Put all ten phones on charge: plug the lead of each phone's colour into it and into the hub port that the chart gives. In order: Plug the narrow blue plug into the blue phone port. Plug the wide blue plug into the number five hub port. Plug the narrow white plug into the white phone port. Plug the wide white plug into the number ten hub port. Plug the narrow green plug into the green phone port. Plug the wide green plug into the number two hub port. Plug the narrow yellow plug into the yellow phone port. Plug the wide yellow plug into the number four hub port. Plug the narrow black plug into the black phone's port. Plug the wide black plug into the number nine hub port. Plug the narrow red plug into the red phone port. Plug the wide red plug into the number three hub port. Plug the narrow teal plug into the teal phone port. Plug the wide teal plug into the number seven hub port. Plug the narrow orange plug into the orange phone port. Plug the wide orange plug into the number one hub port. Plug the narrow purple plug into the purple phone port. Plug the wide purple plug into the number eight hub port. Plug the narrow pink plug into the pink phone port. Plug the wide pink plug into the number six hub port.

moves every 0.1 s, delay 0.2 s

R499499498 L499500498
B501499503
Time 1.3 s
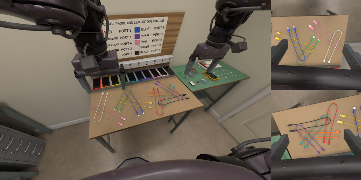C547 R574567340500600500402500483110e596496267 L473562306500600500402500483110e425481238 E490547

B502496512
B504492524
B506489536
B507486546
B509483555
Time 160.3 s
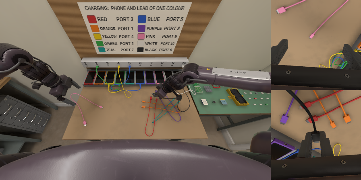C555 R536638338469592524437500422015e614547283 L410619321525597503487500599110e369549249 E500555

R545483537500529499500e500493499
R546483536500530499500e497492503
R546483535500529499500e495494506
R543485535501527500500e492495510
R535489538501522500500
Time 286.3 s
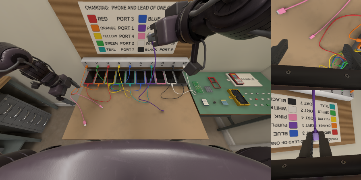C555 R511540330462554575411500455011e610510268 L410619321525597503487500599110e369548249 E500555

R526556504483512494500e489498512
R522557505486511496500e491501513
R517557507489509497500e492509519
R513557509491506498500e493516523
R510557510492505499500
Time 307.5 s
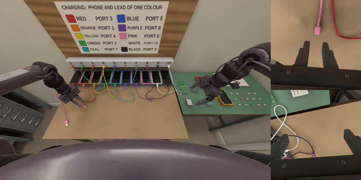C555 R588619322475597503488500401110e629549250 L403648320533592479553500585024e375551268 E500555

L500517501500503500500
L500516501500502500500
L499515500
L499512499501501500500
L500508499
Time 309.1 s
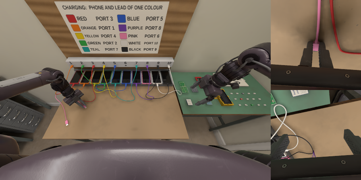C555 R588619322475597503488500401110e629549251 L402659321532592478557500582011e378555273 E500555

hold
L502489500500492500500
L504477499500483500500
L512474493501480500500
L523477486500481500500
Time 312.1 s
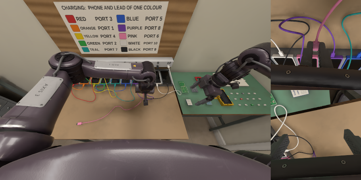C555 R587619322475597503488500401110e628549250 L514639342502592539400500506011e440555310 E500555

L507520522500499499500
L509518517
L511513516
L510508515
L508503514
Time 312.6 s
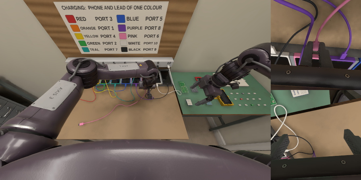C555 R587619321475597503488500401110e628549250 L519649356500592538400500499011e450561309 E500555

L503500508
L500500502
L499499499501500500500
hold
L499499499
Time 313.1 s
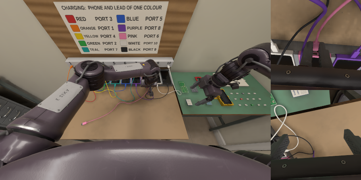C555 R587619321475597503488500401110e628549250 L522651362500592539400500499011e456562308 E500555

hold
hold
L498499501
L498499504
L499499505
L499499504
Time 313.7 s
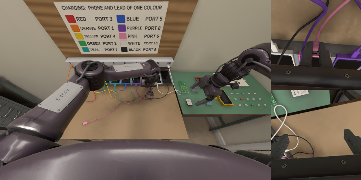C555 R587619321475597503488500401110e628549250 L522651362500592539400500499011e457562308 E500555

L499499503
L499499504
L499499505
L499499507
L498499508
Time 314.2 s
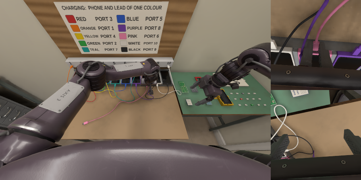C555 R587619321475597503488500401110e628549250 L522651365500592539400500499011e458563308 E500555

L498500509
hold
hold
hold
hold
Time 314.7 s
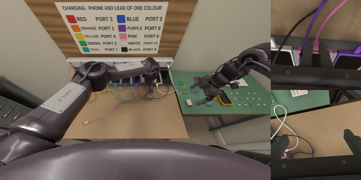C555 R587619322475597503488500401110e628549251 L522651367499593538400500499011e459563308 E500555

hold
L499499503
L499500501501500499512
hold
hold
L498499501501500500500
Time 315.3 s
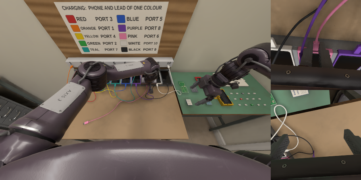C555 R587619322475597503488500401110e628549251 L522651366500592538400500499011e459563308 E500555

hold
L499500500
L499498498
L499487494
L499476490
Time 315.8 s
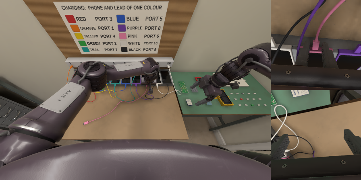C555 R587619321475597503488500401110e628549250 L522651366500592539400500499023e458563307 E500555

L499468483500501500500
L498463476500505500500
L497465470500517500500
L495470468500529500500e462481504
L493478469500536500500e459484502
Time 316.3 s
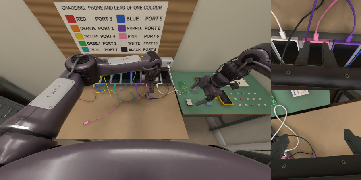C555 R587619321475597503488500401110e628549250 L522635358503592539400500507023e452557309 E500555

L493484469499538500500e461490499
L492487468499538501500e464493496
L491486466500538500500e465490494
L488487463500538500500
L485487461500538500500
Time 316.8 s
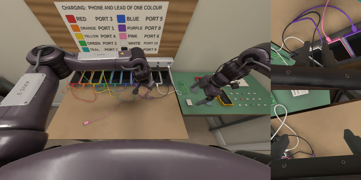C555 R587619321475597503488500401110e629549250 L518625341526592529427500568023e430549309 E500555

L482486460499537500500
L479487459499537500503
L476487459500538500500
L473488458500538500500e476488486
L470489459499538500500
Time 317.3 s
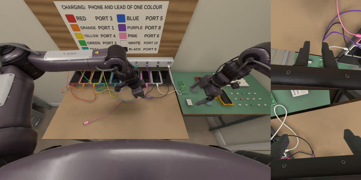C555 R587618321475597503488500401110e629549250 L509617319539592504490499600023e412544304 E500555

L467490460499538500500
L463495463499538500500
L460502467499538501500
L457509471499538501500
L455514475500538500500e491493491
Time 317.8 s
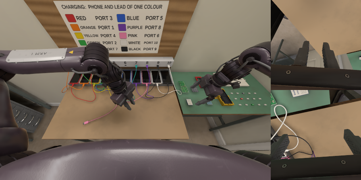C555 R587618322475597503488500401110e629549250 L491612299532592478559499581026e399539295 E500555

L453518479500538500500e496487493
L452520483500537500500e498485494
L451522486499537501500e502482497
L450522490500538501500e505485499
L451521494500538500500e503492500
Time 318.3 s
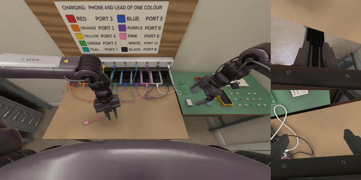C555 R588619322475597503488500401110e629549250 L467622287509592462598499522026e394534290 E500555

L451521497500537500500e500497500
L451522500501537500500e501498500
L453522502501538500500e502500501
L455521505501538501500
L457521508501537500500
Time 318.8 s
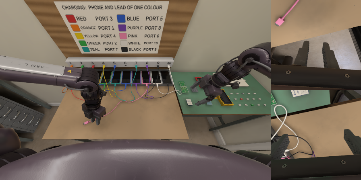C555 R588619322475597503488500401110e629549250 L440635285482592466587499452026e394530289 E500555

L461521510500536500500
L466519510500533500500
L475515509501526500500
L483510506501518500500
L491505503500509501500
